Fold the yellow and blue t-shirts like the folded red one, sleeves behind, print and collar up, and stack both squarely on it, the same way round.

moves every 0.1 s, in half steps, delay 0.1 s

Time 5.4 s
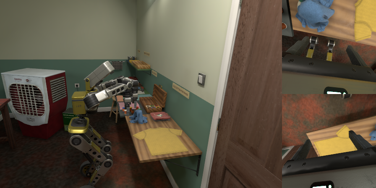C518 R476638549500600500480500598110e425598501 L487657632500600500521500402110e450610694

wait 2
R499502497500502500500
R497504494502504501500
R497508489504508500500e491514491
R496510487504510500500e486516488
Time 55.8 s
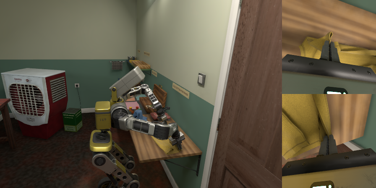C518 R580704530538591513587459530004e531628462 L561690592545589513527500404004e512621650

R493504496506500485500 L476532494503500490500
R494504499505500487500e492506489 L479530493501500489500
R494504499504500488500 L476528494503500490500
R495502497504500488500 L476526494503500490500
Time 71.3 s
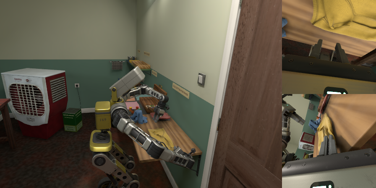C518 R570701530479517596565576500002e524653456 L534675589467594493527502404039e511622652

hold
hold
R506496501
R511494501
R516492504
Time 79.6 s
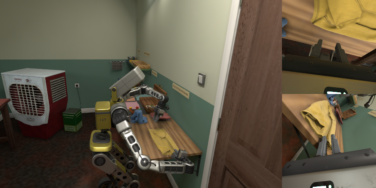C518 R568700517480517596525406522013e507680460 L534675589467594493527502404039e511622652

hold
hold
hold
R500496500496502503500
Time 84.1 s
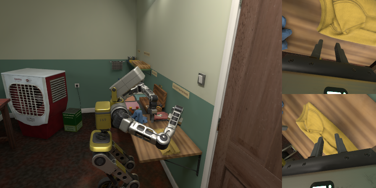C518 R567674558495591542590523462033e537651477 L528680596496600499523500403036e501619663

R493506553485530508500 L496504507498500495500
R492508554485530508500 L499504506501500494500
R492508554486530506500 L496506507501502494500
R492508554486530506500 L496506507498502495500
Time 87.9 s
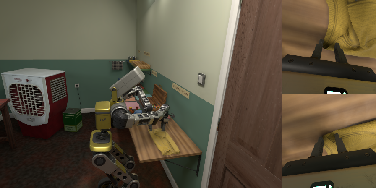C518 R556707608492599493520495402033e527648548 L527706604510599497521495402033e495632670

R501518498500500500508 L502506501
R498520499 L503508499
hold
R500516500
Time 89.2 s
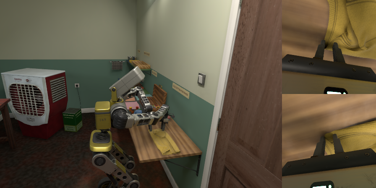C518 R556707608494600493521494402020e527649547 L527707603510599496521494402019e496633670

R500514496501500503495 L501508498500500500496
L501506498
R502516496501500503494 L501508498500500500495
R500516496 L502508496
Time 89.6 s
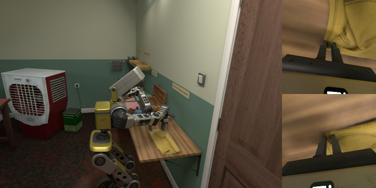C518 R556707607494600493521494402011e528649546 L527707603510599496521494402012e496633669

R500516496501500503497 L501508498502500501497
R501516494 L502508496
R501516494499500502497 L501508498500500500497
R501516494 L502508496
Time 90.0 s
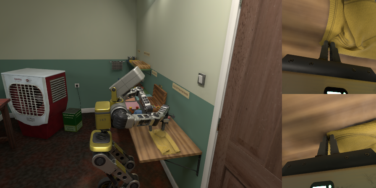C518 R556707606493600493521495402005e529649545 L527707602510599496520494402003e497633669

R501516494 L499508497
R502516492 L500508496501500503500
R502516492
R502516492499502502490
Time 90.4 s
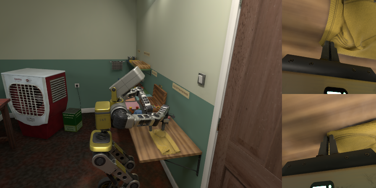C518 R556707606493600493521495402005e529650545 L528707602510599497521495402003e497633668

hold
R503518495
hold
hold
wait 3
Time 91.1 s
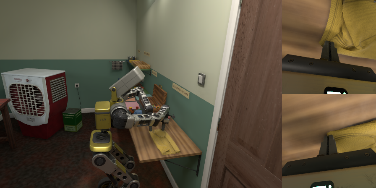C518 R556707606493600494521495402003e529650544 L528707601510599497520495402003e498633668

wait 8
R501516498502500501500 L499508502
R501516503504500502500 L498506508502500501500
R500514509507502504500 L495504513505500503500
R498512517512502504500 L494504520508500502500
R496510525516500504500 L493502526510500503500
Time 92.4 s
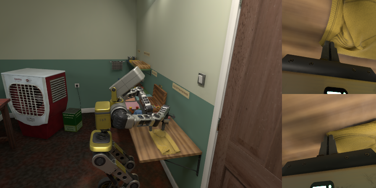C518 R556707606492600496521498402003e529650544 L527707602509600498520496402003e497633668

R493508530520500506500 L492498529512500504500
R493506530520500506500 L493498530512500504500
R493504530520500506500 L494498529512500504500
R493504530518500505500 L492498529510500503500
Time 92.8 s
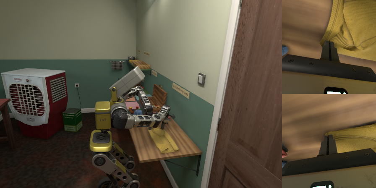C518 R555707612489599508520510403003e530651542 L526706608508600506520504402003e496631669

R493504530516502504500 L492498529508500502500
R494504533516502504500 L493498530508500502500
R494504533516500504500 L492500532
R492504532514500503500 L492500532505500503500
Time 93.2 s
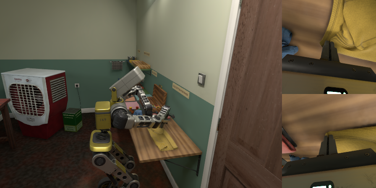C518 R554706618487597520519522404003e529653543 L524706614506599512520511403003e494630671

R493504530514500503500 L493500530508500502500
R496502525514500503500 L495500522
R497502519514500503500 L496498516506500501500
R499498511512500504500 L498494508
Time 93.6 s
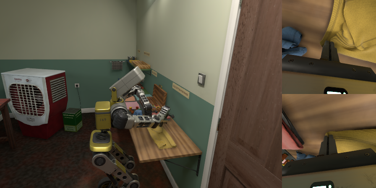C518 R553706624485594529519532407003e528654544 L523705620506599516520515403003e490630674

R500494500508500502500 L501490498504500502500
R502486492 L503482490504500502500
R506476485504500500500 L504474484
R507468477 L506468476502500501500
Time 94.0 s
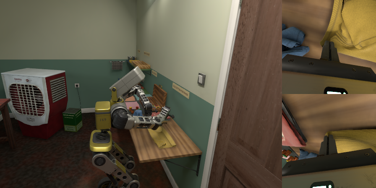C518 R552704625483592535519538409003e530655541 L523703621505598519520518404003e492628673

R508464472 L506462471502500501500
R507460470502500501500 L508460468504500502500e529472474
R508458468 L509458466e529470470
R509458466504500502500 L509456464
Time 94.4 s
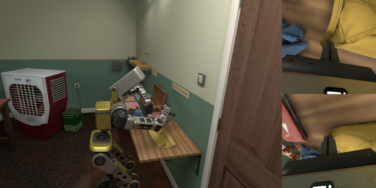C518 R554697619483591537519540410003e534654533 L524695615504598521520520404003e497624668

R509460466 L509458464503500499500
R509460466502500501500 L508460463
R508464468502500501500 L507464465504500502500
R508468468504500502500 L508468468
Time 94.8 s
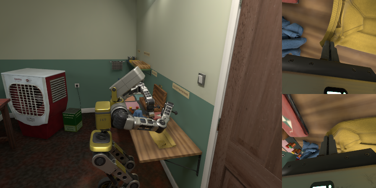C518 R556687611483591539518542411003e538652524 L526685606504597523520522404003e504618660

R508468468504500502500 L509468466502500501500
R509468466504500500500 L509466466503500499500
R508468468 L506468467504500500500
R506480480502500501500 L505480478
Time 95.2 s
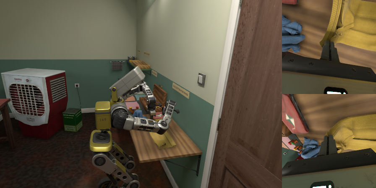C518 R557680605482589541518544412003e540652519 L528678600504597525520524405003e507615655

hold
R500502500
hold
hold
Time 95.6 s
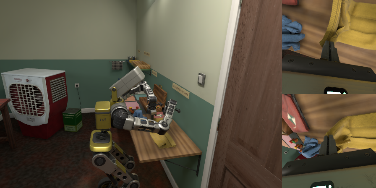C518 R558678602482589542518545412003e540651516 L529676597504597526520525405003e508613652

R504486484502500501500 L504486484
R508472468504500500500 L506472467502500501500
R509468460504500500500e505500469 L508466459504500502500
R510472463504500502500 L509470462504500502500
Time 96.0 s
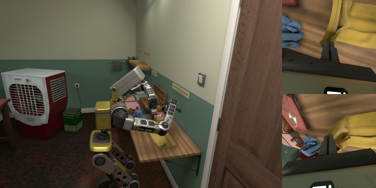C518 R559673596482588544518547413003e541651511 L530671591503596527519526405003e511611646

R509476464504500502500 L510476463
R508478463504500500500 L509480462503500499500
R507486465504500500500 L508486463504500500500
R508494468504500502500 L507492465
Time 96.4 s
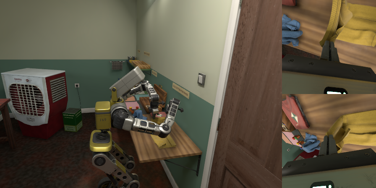C518 R561669590481587546518549415003e542651506 L531667584503596529519528406003e513609640

R508502468504500502500 L508500468504500502500
R508508468506500501500 L508508468504500502500e512498459
R508516471508500502500 L508518468504500500500e512502459
R508522471508500502500 L507524470504500500500e511508461
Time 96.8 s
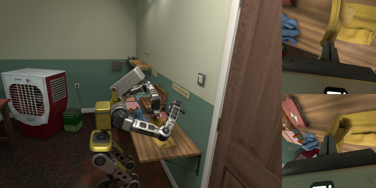C518 R562670583480585549517552417003e541653499 L533667577502595532519531407003e516608631

R508528472506500501500 L507530470504500502500
R508532472506500501500 L508532471504500502500
R508536472506500501500 L508536472504500500500
R508536472506500501500 L506536471
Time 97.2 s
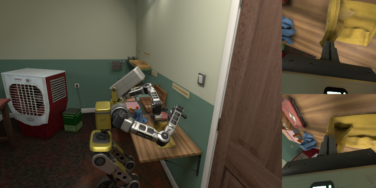C518 R564677576479582554517557420003e538659491 L535675570501594535519534408003e519612620

R506534471508500502500 L507536470504500500500
R506532471508500502500 L507534470
R508530472506502501500 L506530471502500501500
R507528474 L505528473502500501500
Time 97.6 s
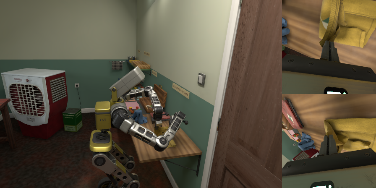C518 R566684570479579558516561423003e534664484 L536682563501593538519537409003e521616612

R507526474504500502500 L506528471
R506526471 L506528471
R508526472504500500500 L508526472
R507526474 L506526471500500500500
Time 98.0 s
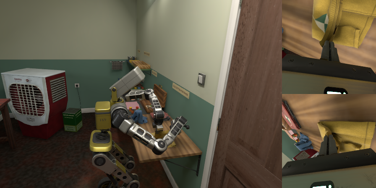C518 R567689565478577559516563424003e532666481 L538687558500592538519538409003e521620606

R507524474504500502500 L506526471
R507524474 L506526471
R507524474503500499500 L507526474502500501500
R505524473504500500500 L507524474
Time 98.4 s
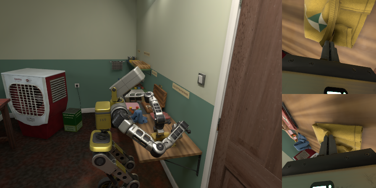C518 R568695559477576561515565425003e530668477 L539693552500592539519538409003e521624599

R506522476 L504522475
R505518482 L504518479
R502514488 L503514486
R503510490502502501500 L502510492
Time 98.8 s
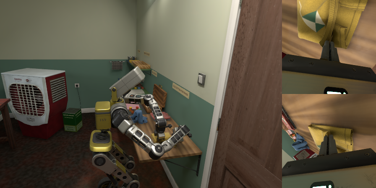C518 R569699554477575562515566427003e527669474 L540698547500592539519539410003e520628593

L500506496
hold
hold
R502498496501500498500 L501500494498500499500e501512503
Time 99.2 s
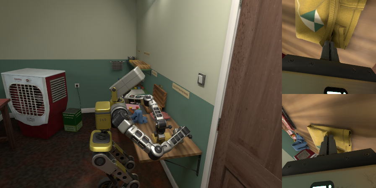C518 R569700553477574563514567427003e527670473 L540699547500592539519539410003e520629591

R502496492 L504500488496500498500e501520503
R504496488 L506502485495500497500e503522499
R506498485498498499500e499502497 L506504480493500496500e500526500
R506500483 L506506480492500498500e499524497
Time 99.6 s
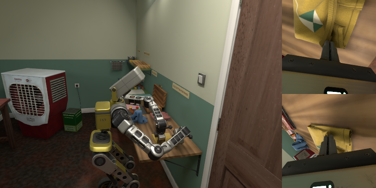C518 R570699551478574563516567427003e526670472 L541699543502593536519535408003e520634591

R506506483496500498500 L505510482492498498500e498522499
R505508487 L503510486492500498500e500516500
R503506490496500498500 L503508490494500499500
hold
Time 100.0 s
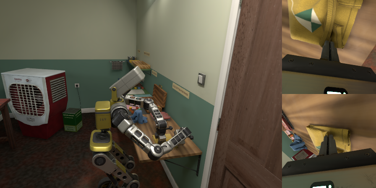C518 R571700548478576561516565426003e526669472 L542701540503595531520530407003e520637591

R501500498
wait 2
R502500501497500501500
R502500501496500500514 L498500499498500499505
R500498500496502500505
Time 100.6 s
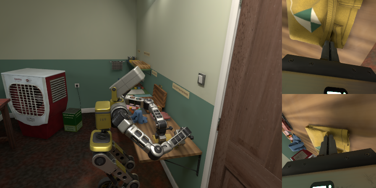C518 R571700548478577560517563424004e526668472 L542701540503595530520529406003e520637591

R500498500494502499495 L500498500496500500506
R500498500492500498500 L501498498496500500500
R500496500489500499504 L501498498494500499503
R501496498488500498500 L501498498494500499500
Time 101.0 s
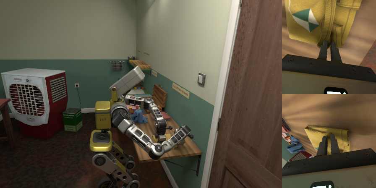C518 R571700548480581555517558420014e527667472 L542701540503596527520525405014e520637594

R503498495486500497500 L501498498494500499500
R503500490486500497500 L502500492492500498500
R503500486484500496500 L503498486490500497500
R504500484484500496500 L505498482490500497500
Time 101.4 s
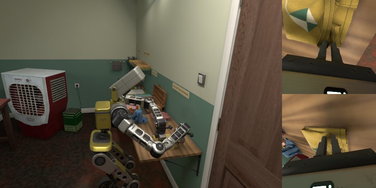C518 R572700546482587546518549415014e529665473 L543700538505598521520519404014e521637595

R505500482484500496500 L503498481490500497500
R506500480483500498500 L504500479489500499500
R506500480484500496500 L504500479489500499500
R504500479486500497500 L504498479490500497500
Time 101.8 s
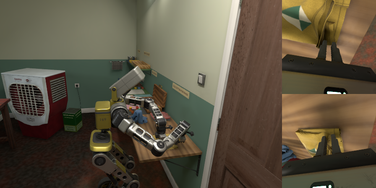C518 R573699542484592535519538409014e531662473 L544700534506599513521512403014e521637595

R504500479488500498500 L502498479490500497500
R506498480488500498500 L503498481490500497500
R506498483488500498503 L503496486489500499503
R505490487490500497500 L498488495492500498500
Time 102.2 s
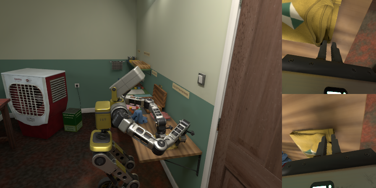C518 R574699538485595526519529406017e532660473 L544699530508600506521504402017e521638596

R504478493494500499500 L494480499494502499503
R505470494496500500500 L492470503
R506466497496500500506 L493464505496500498503
R506464501496500498500 L490464506496500498500
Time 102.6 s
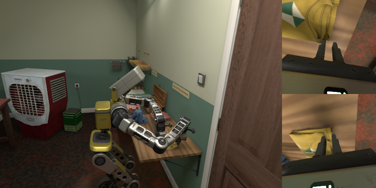C518 R575693536486597522519525405023e533657474 L543693530509600502520500402023e522635599

R505466503496500498504 L489466508496500500505
R503468506496500500500 L490468515496498500500
R503470511496500500504e512470506 L490470520496500500504
R503470513 L489470526496500500500
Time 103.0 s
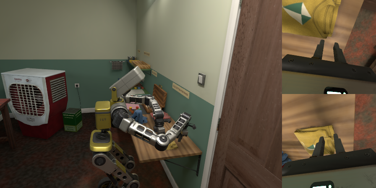C518 R576687537487597520520522404031e535654476 L541687533510600499521497402032e522632603

R503468513496500498504 L486470531496500500504
R500470518496500500500e512474515 L484468535496500500500
R500470522496500500503e514464516 L484470539496500500503
R500472522e512464515 L485472537496500498500
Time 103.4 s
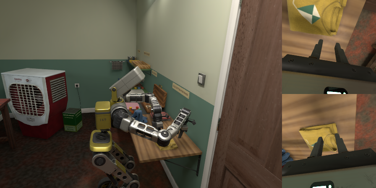C518 R576680541487598516520519404038e539646479 L537680540510599495520493402039e523629615

R500476522498500499500e508468511 L487478534498500499500
R499484515498500499500 L492484525497500501500
R499488511 L495490518
L497494510
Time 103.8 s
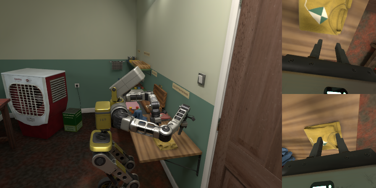C518 R576676545488598515520517404038e540641481 L535676546511599493520491403039e522628621

hold
R500500500
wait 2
R499500497498498499500 L503500504
R496498495498494499500 L504502509500500500503
